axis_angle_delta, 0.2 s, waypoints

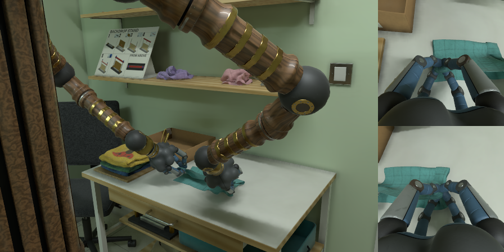R 647 -126 50, 76 16 -63, -40 -64 -65, 4, tips 0 -13 175, 10 -4 172, 2 10 173, -9 2 173. L 648 112 50, 75 -17 -64, 40 -65 65, 2, tips 0 11 176, 9 1 174, 0 -11 175, -11 -2 175. Base. Camera -357 -725 617, 76 59 -28, 61 -79 -4

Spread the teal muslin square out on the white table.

right position: -0.4 0.0 -0.5; rotation: -0.57 -0.37 -0.74 0.7; gripper: 0.0; thumb: 0.0 1.5 -1.0; index: -2.1 0.4 -1.4; middle: -0.2 -2.1 -1.5; ring: 2.0 -0.1 -1.5
left position: -0.4 0.0 -0.4; rotation: 0.57 -0.82 0.00 0.2; gripper: 0.0; thumb: 0.0 -1.7 -1.1; index: -2.4 -0.1 -1.7; middle: 0.0 2.5 -1.9; ring: 2.4 0.2 -1.8
base: 0.0 0.0 0.0
